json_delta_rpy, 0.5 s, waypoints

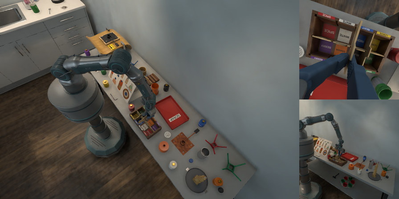R 224 -513 918, -9 4 -99, 33 94 1, 3. Base. Camera -246 -814 2090, 45 28 -85, 55 -84 2

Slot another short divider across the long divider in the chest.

{"arm": {"position": {"x": 1.6, "y": -0.1, "z": -18.0}, "rotation": {"roll": -0.7, "pitch": -2.8, "yaw": -0.1}, "grip": 0.00}, "base": {"forward": 0.0, "left": -0.1, "turn_left": 0.0}}
